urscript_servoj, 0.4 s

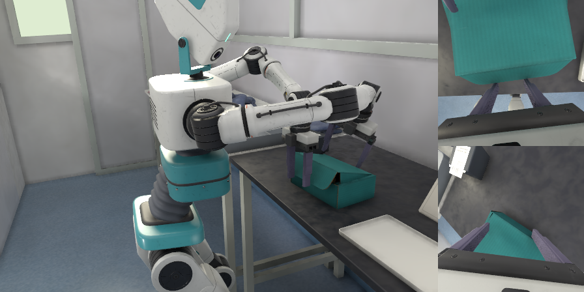R joints 99 19 -104 65 -58 71 9, 558 -32 101, -6 37 -93, 51 -79 -35, 120. L joints 111 -3 -111 92 -68 69 97, 372 -76 68, -1 0 -100, 19 -98 0, 70. Torso joints 302. Base. Camera -151 -1085 575, 24 92 -32, 96 -27 -5
servoj([1.7305, 0.3298, -1.8170, 1.1372, -1.0200, 1.2461, 0.1543]) # right
rq_move(15) # right
servoj([1.9304, -0.0571, -1.9352, 1.5996, -1.1841, 1.2022, 1.7007]) # left
rq_move(116) # left
set_torso([0.302])
set_base([0.000, 0.000, 0.0000])

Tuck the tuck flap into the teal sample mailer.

servoj([1.7248, 0.3310, -1.8168, 1.1373, -1.0106, 1.2524, 0.1602]) # right
rq_move(16) # right
servoj([1.9505, -0.0343, -1.9085, 1.5270, -1.1562, 1.2611, 1.6210]) # left
set_base([0.000, 0.000, -0.0003])
